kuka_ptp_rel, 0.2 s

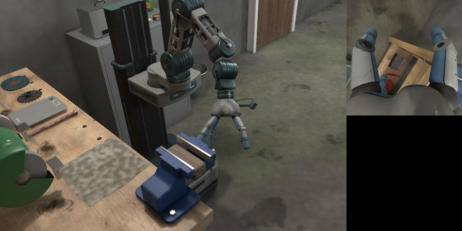R joints 9 -8 14 125 26 14 81, 633 -177 871, 39 -43 -81, -18 -90 40, 160, tips 0 -93 158, 93 0 158, 0 126 136, -93 0 158. Torso joints 511. Camera 1194 -833 1600, -65 50 -57, 66 74 -10

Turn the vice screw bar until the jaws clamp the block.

PTP_REL {A1 1.33, A2 0.77, A3 6.59, A4 -2.70, A5 -1.13, A6 -4.05, A7 0.12}
